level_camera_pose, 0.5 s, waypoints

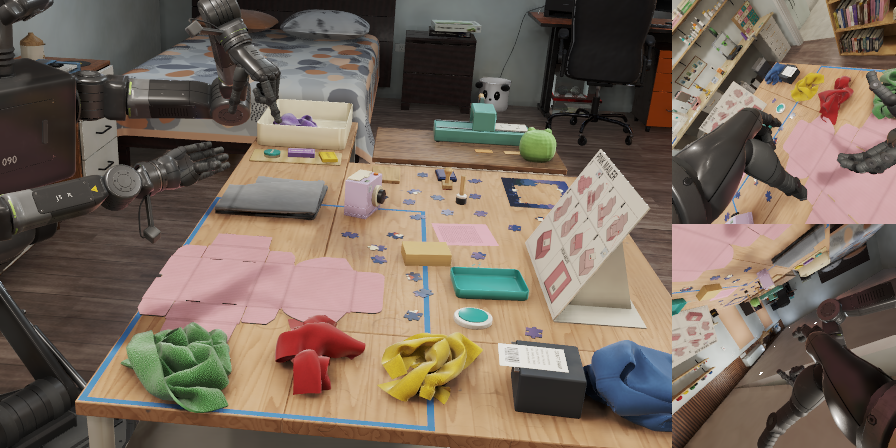R -192 468 1505, 94 -32 12, -3 27 96, 96, tips 15 -36 106, 21 129 107, 4 130 108, -13 131 105, -30 123 86. L -150 398 1619, 0 100 0, -85 0 53, 72, tips 15 12 123, 16 -105 124, 6 -43 75, -10 -40 66, -22 -39 60. Base. Camera 1523, 2 37 93, 100 -4 0
R452617626594468512497527596096t500500500i500500500m500500500r500500500l500500500 L463600655500600500415500553072t500500500i500500500m500500500r500500500l500500500 B500500500

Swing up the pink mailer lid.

R451651632587550499500501600096r500499500l500502498
